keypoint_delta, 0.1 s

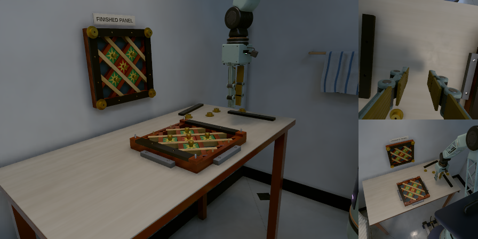R 238 253 1085, -2 100 -2, -66 -2 -75, 43. Base. Camera 359, -1 29 96, 100 3 0

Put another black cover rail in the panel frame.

R535500540507499507501502500 B500500500
